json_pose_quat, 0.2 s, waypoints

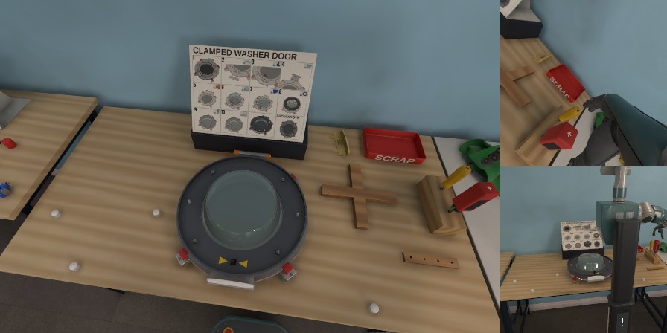R 533 -591 1069, 3 -9 -100, 98 18 1, 96, tips 15 -12 123, 24 106 124, 6 106 125, -10 40 66, -22 39 60. Base. Camera 124 2 1606, 56 8 -82, 13 -99 0
{"arm": {"position": [0.533, -0.591, 1.069], "rotation": [0.041, 0.640, 0.767, -0.028], "gripper": 0.096, "thumb": [0.015, -0.012, 0.123], "index": [0.024, 0.106, 0.124], "middle": [0.006, 0.106, 0.125], "ring": [-0.010, 0.040, 0.066], "little": [-0.022, 0.039, 0.060]}, "base": [0.000, 0.000, 0.000]}

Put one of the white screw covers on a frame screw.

{"arm": {"position": [0.522, -0.581, 1.069], "rotation": [0.031, 0.639, 0.768, -0.037], "gripper": 0.083, "thumb": [0.015, 0.002, 0.124], "index": [0.024, 0.093, 0.125], "middle": [0.006, 0.097, 0.125], "little": [-0.021, 0.039, 0.060]}}
